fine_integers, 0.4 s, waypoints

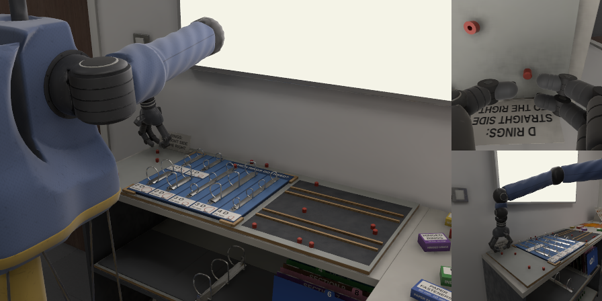R 802 263 824, 21 -3 -98, 15 99 0, 22, tips 0 -23 159, 15 22 160, -15 21 161. Base. Camera -735 -1113 1599, 77 52 -36, 56 -83 -1
80190,26286,82361,2168,29240,-187,2236,0,-2329,15864,1517,2182,15968,-1517,2132,16053,0,0,0

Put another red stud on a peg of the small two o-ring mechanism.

80292,26403,82179,2159,29236,-182,2231,0,-2322,15873,1517,2205,15973,-1517,2130,16062,-2,-3,1
